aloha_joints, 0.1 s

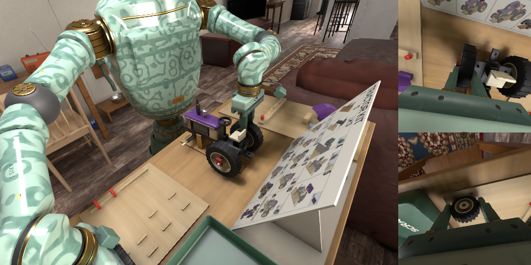R joints 86 45 -96 38 -96 96 40, 572 -442 41, -6 30 -95, -99 -17 0, 63. L joints 80 13 -74 86 113 -123 -59, 504 30 106, 0 0 -100, 18 -98 0, 28. Torso joints 294. Base. Camera 829 -388 498, -64 45 -61, 63 77 -9
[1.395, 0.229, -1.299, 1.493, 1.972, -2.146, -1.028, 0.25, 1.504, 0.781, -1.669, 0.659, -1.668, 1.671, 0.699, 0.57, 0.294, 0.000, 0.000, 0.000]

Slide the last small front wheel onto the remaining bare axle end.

[1.393, 0.231, -1.297, 1.495, 1.968, -2.143, -1.029, 0.00, 1.530, 0.810, -1.673, 0.724, -1.679, 1.679, 0.735, 0.48, 0.294, 0.000, 0.000, 0.000]
